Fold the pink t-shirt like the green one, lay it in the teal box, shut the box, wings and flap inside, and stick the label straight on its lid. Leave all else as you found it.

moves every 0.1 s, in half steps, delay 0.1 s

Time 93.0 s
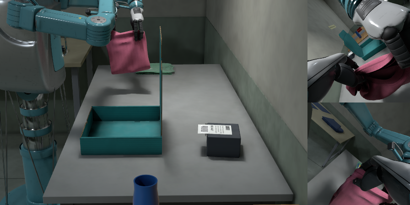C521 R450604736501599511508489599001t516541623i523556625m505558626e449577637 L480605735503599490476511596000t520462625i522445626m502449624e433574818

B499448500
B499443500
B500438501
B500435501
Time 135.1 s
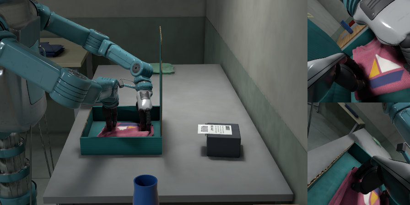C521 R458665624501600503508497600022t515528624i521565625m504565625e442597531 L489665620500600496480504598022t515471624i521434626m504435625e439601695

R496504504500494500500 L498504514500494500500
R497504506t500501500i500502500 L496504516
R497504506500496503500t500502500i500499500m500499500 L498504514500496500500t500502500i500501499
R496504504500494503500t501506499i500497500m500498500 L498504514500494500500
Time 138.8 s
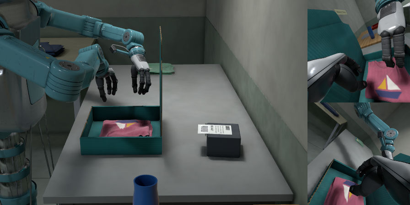C521 R457632621506599514535485592040t515519625i521575625m504575625e440588520 L484633637488596473444516581027t515474624i521432625m504432625e429589722

R503488494 L498490514
R500496497 L500498506497498503500
L500500500
hold
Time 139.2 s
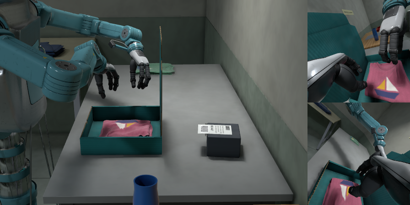C521 R457629620507599516542483589046t515516625i521578625m504578625e440587517 L484630640487594468439517577028t515474624i521432625m504432625e426588725

hold
hold
hold
L500502500
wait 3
R503488497503506497500t500499500i500501500m501501500 L498492511497494503500
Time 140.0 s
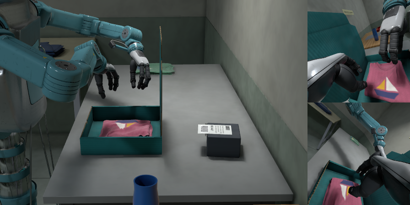C521 R457629620507599516542483589047t515516624i521578625m504578625e439587517 L483630640486594468439517577028t515474624i521432625m504432625e426588725

R504476493505514494500t500498500i500502500m501502500 L498482526492490506500t500501500i500499500m500499500
R504460487507522493500t500497500i500503500m500503500 L498470538486484509500
R506450484510528492500i500502500m500502500 L497464548484478512500t500502500i500499500e462482539
R509446484512530490500t500497500i500503500m500503500 L498462552481476515500i500499500e459480539
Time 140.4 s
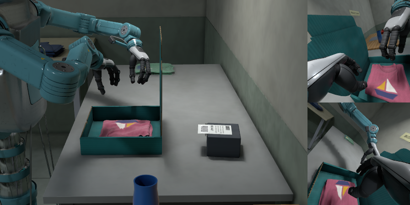C521 R458622618513597518551477583051t515514625i521580625m504580625e438587516 L483626645485590460431519570029t515475624i521431625m504431625e422587729

R509448484511530488500m500502500 L500462551481476515500i500499500m501499500
R509452484509530490500t500496500i500503500m500503500 L498466547482476516500i500499500
R509452487509530490500t500498500 L498468544481476515500t500501500i500499500m500499500
R509454487511530488500t500496500i500504500m500504500 L498470541481476515500i500499500
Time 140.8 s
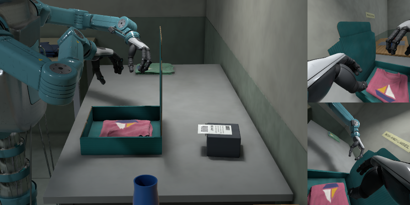C521 R461611614525594522566467567057t515511625i521583625m504583625e437587514 L482617655484582445417519553031t515476624i521430625m504430625e414583736

R511456488511530488500i500502500m500502500 L499472540481478515500t500501500i500499500m500499500
R511458488511530491500t500496500i500504500m500504500 L497474536481478515500i500499500
R514460491509530490500e518494527 L499474531482476514500t500501500i500499500m500499500
R515462492506530487500t500496500i500503500m500504500e521490536 L500478530485478513500
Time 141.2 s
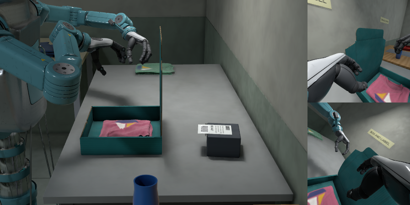C521 R464601612537590523576456548064t515507625i521587626m504587625e439588518 L482611663486572432408516535033t515477624i521429625m504429625e406581741

R514464494505530486500i500502500e523492543 L503480527485480513500t500501500i500499500m500499500
R514466494505530486500t500497500i500503500m500503500 L507480525485482511500
R512466492504530484500t500497500i500503500m500503500 L514480523486482509500t500501500
R514468491504530484500i500503500 L518480522488482510500
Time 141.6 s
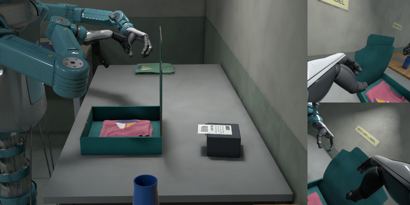C521 R467594610551584517580446528071t515504625i521590626m504590625e444587526 L483606669491563422402510520035t515478624i521428625m504428626e401578744

R514470494502530486500t500497500i500503500m500503500e522478547 L519482520488484510500t501501500i500499500m500499500
R511478499502524489500e526436534 L518488516489486509500
R509482502501516490500t500498500e525386520 L516492512490488508500
R507486504501514493500e518334525 L513494509492490506500t500501500
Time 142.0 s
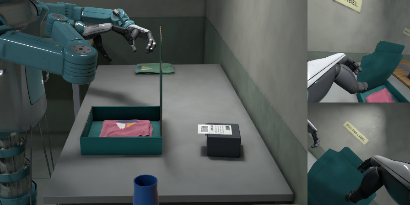C521 R470588609561579508578438512078t515501625i521593626m504593625e449580535 L488602672496555417400504508036t515479624i521427625m504427626e400577745

R511486497501518493500t500499500i500501500m500501500e503326535 L512494508493492505500
R514484491501520493500e492370536 L512494508493492505500
R510486492503514494500e489426527 L512494505493492505500
R506494497501508499500e495468514
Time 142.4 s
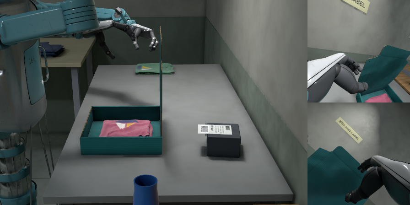C521 R473585608567575501574433502080t515500625i521594626m504594625e450548541 L490601674499550414400500501037t515479624i521427625m504427626e400577745

hold
hold
R499498501
R501498501 L503500500
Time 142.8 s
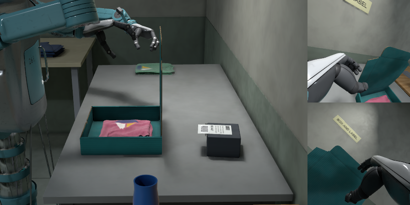C521 R473584607567574500574433500080t515499625i521594626m504594625e449544543 L491601674500549413400500500037t515479624i521427625m504427626e400577745

R510492501500500497500e497484494 L513500498
R521486500e491474495 L525500496
R531480501500500497500e488470492 L535502491
R538478502500500494500e491476489 L539502490
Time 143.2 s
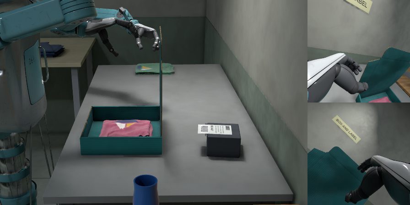C521 R476582608568573500573432500080t515499625i521594626m504594625e448542543 L495601673500550413400500500037t515479624i521427625m504427626e403578743

R543480501500500494500e492484488 L538504488
R543484501500498494500 L533504487
R545490501500498494500 L528506485
R545492501501500493500 L522506482
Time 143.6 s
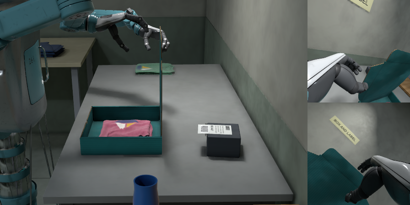C521 R485578608571571500571429500080t515499625i521594626m504594625e447538540 L502601671500549413400500500037t515479624i521427625m504427626e410580740

R547494499501500493500 L519508482
R544496499501500493500e500500494 L515508481t500499500i500501500m500501500
R540498498 L509510476
R534500501 L503514470
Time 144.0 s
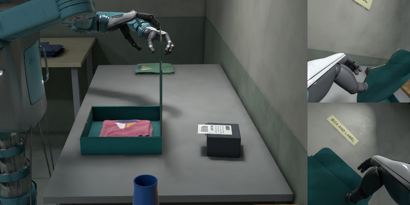C521 R495577608574567500567426500080t515499625i521594626m504594625e447539539 L506603666500550413400500500037t515479624i521427625m504427626e414582737

R530506500 L500520462t500493499i500504499m500503499
R524508500 L501522460t499500500i500501500m500501500e514500491
R517508499 L500518465t500494499i500504499m500503499
R507506501 L497512476t500501500i500499500m500501500
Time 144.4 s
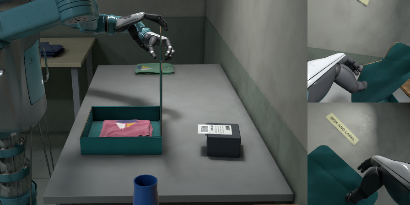C521 R501578608574567500567426500080t515499625i521594626m504594625e447540538 L506607659500550413400500500031t515476624i521430625m504429625e417583734

R503502500 L498506490t500497500i500501500
L500502497t500502501i500499501
R500500500
hold
Lt500499500
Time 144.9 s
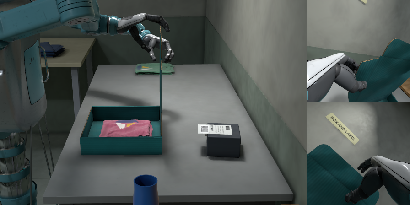C521 R502578608574567500567426500080t515499625i521594626m504594625e447541538 L506608656500550413400500500031t515476625i521430626m504430625e418583734

Lt500494499i500504499m500501500
Lt500498500i500502500
Lt500497500i500505500m500504500
Lt500494499i500503500m500502500
Lt502481494i499512496m500506498
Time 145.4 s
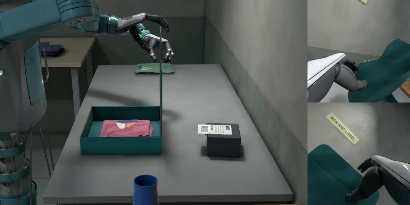C521 R502578608574567500567426500080t515499625i521594626m504594625e447541539 L506608656500550413400500500024t515472624i521434625m504433625e418583734

Lt500500501i500501500m500502500
Lt500496499i500504499m500502500
Lt501491497i500507498m500504499
Lt502479491i499515495m500508497
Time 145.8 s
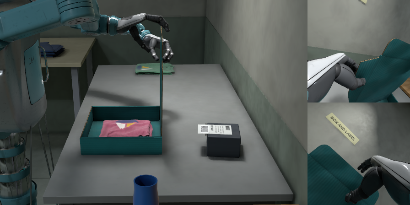C521 R502578608574567500567426500080t515499625i521594626m504594625e447541539 L506608656500550413400500500011t516464623i521440624m504436625e418583734

Lt499507502i500496502m500501501
Lt499506502i500496501m500497501
Lt500501501i501500500m500497501
Lt500506502i500497501m500499501
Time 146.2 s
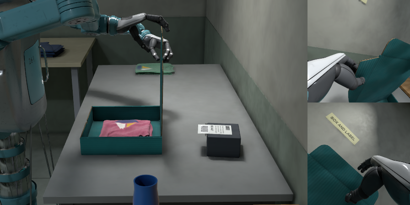C521 R502578608574567500567426500080t515499625i521594626m504594625e447541539 L506608656500550413400500500009t515463623i521440624m504438624e418583734

Lt500503502i500500502m500503501
Lt500499500i500499500m500501500
Lt500501500i500500501m500501500
Lt500501500i500501500m500501500
Lt500500501i500503501m500504501
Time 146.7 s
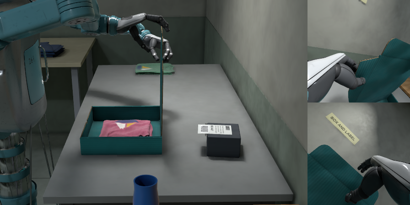C521 R502578608574567500567426500080t515499625i521594626m504594625e447541539 L506608656500550413400500500009t516464624i521440625m504439625e418583734

Lt500494499i500504499m500501500
Lt500500501i500502500m500501500
Lt500496499i500505499m500502499
Lt501488496i499510497m500506498
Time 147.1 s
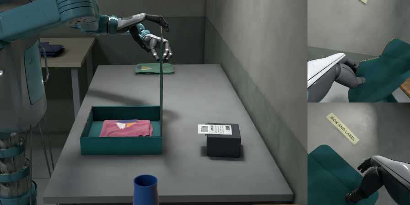C521 R502578608574567500567426500080t515499625i521594626m504594625e447541539 L506608656500550413400500500005t515462624i521443625m504441625e418583734

Lt500497500i500503500m500503500
Lt500503501i500499501m500503501
Lt500495499i500504499m500501500
Lt502480491i499514493m500505497
Lt504467482i498521488m500509494
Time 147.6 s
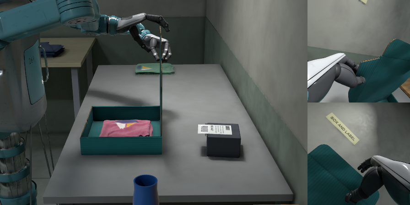C521 R502578608574567500567426500080t515499625i521594626m504594625e447541539 L506608656500550413400500500001t515462624i521446626m504445625e418583734

Lt505467481i498522488m501510494
Lt505468482i498523488
Lm501510495
hold
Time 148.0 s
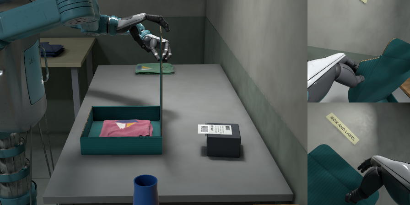C521 R502578608574567500567426500080t515499625i521594626m504594625e447541539 L506609656500550413400500500000t516458623i522447625m505446624e418583734

hold
hold
R500502500 L499500501500494500500
R500504500 L496500502500490500500
R500506500 L492500500501484501500
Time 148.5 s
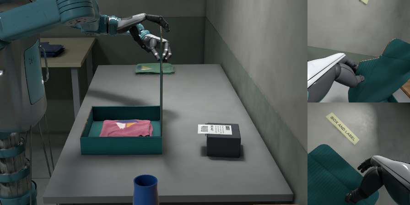C521 R502579608574567500567426500080t515499625i521594626m504594625e447541539 L506609656502550413400500497000t516458623i521447625m505446624e418583734

R503508500 L490500499501478501500
R503510500 L489500498500478500500
R503510500 L488500495499478501500
R501510501 L490500496499476501500m500512493
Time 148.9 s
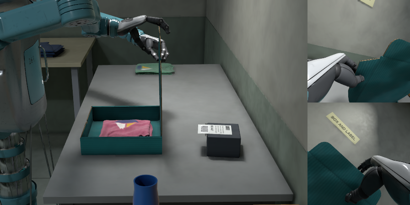C521 R502580608574567500567426500080t515499625i521594626m504594625e448542539 L504608656515550415402500483000t515458623i521447625m505445625e416578737

R500510500 L491500498500476500500
R501510499 L491500498500476500500
R501510499e500498503 L493502496500476500500
R500510500 L493502496500476500500
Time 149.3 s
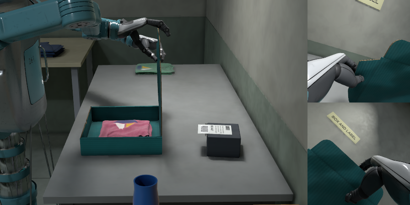C521 R503583608574567500567426500080t515499625i521594626m504594625e448544539 L503608656530550419406500466000t514458623i521447625m503444625e413585737

R500510500 L491502495500476500500
R500512500 L491502495500476500500
R500512500 L493502493500478500500i498522489m502515492
R500510500 L493502493500482500500
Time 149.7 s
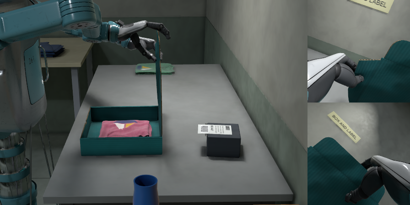C521 R503585608574567500567426500080t515499625i521594626m504594625e448544540 L501608655544550425414500450000t514457622i521447625m503443625e412591735

R500508500 L496500496499486501500
L498500496
hold
hold
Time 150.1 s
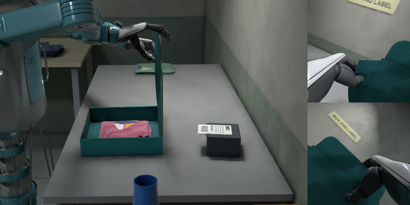C521 R503586608574567500567426500080t515499625i521594626m504594625e449545540 L501608655549550429418499443000t514457622i522447625m504443625e413594732

hold
R500498500 L500500500t508470484m501517491
R500496500t500508501i500495501m500497500
R501494499t501521501i500487501m500493500
R503494500t501525499i500484500m500491499
R501494501499498499500t502529496i499481499m500490499
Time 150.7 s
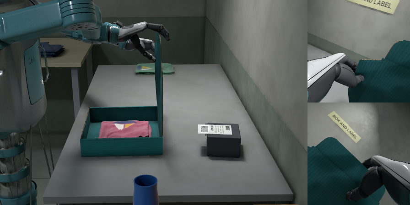C521 R503585608574567500567426500068t515507626i521589626m504591625e449545540 L501608655549550428418499443000t515457623i522447625m506443625e413594732

R500494500t501520496
R500494500t499485500i500506499m500499500
R500496500t498483502i501506500m500496501
R501494499t499481502i501509500m500499501 L500500500500498500500t508470483i497521489m499517490
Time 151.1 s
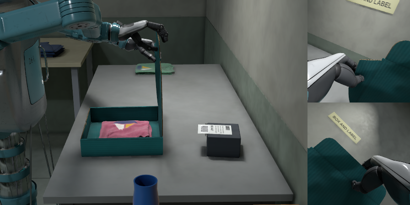C521 R503584608574567500567426501033t516530623i520574626m504582625e448544539 L501608655549550428418499443000t515457623i522448625m506443625e413594732

R501494499t500496500i501499500m500496500 L500500500
R500494500i500498500
R501494501500498500500t500505500m500497500
R501494501t500504500m500499500
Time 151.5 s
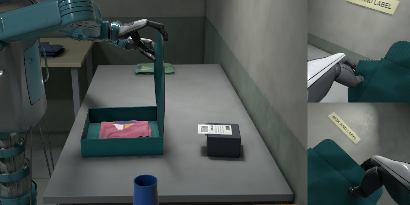C521 R503583608574567500567426501050t515514624i521580626m504579625e448544539 L501608655550550429418500443000t513458623i521448625m500444625e413594732

R501494499t501514498i500492499m500496499
R500494500t502525494i499484497m500492498
R500494500t499500500i500499500m500499500
R500496500t499495502m500497501
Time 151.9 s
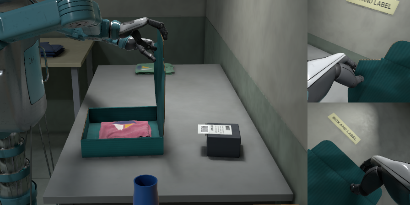C521 R503582608574567501567426502029t516529623i521572625m504574624e448543538 L501608655550550429418500443000t514458623i521448625m501444625e413594732

R501496499500498500500t499493502m500497501
R503494500t500500501
R501494501t500504500m500496500
R501496501m500496500 Lm504517489
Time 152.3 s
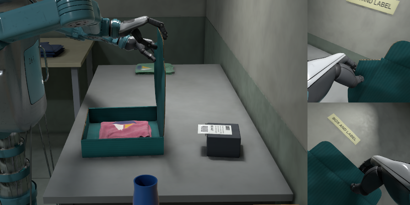C521 R504581608574567502567426502033t515525624i521576625m504570625e448543537 L501608655550550429418500443000t514458623i521448625m501444625e413594732

R500496500t500504500m500496500
R501494499t500503500m500496500e497492500
R501494499t500503500m500496500e496490499 Le504494501
Rt500501500m500498500
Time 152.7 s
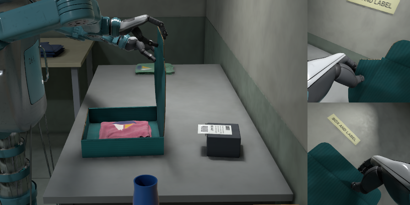C521 R504579608574567502567426502026t516530624i521576625m504566625e447542537 L501609655549550429418499443000t516458623i521447625m508444625e413594732

Rt500508498i500493499m500498499
Rt501519493i500485497m500495497
R499500501t503528488i499479495m500491496
Rt504526486i499481494m500490496
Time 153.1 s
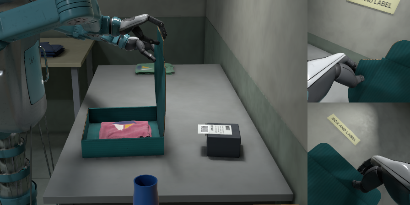C521 R504579608574567502567426502012t516538622i521569624m504563624e447541537 L501609655549550429418499443000t515458623i521448625m508444625e414594733

Rt503521489i499486495m500488496
Rt503520490i500487495m501487495
R499500499i500486495m501486494
R496500499t503521490i500486495m501486494 Lt509470483m497518489
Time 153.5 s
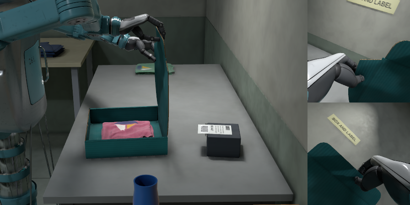C521 R504579608574567502567426502000t516547619i520561623m504561624e447541538 L501608655549550429418499443000t515458623i521448625m508444625e414594733

R493500499501500499500t503521489i499485495m500485494
R492502500
R489504501500500494500t503522489i500484494m501484493
R487506499499500489500
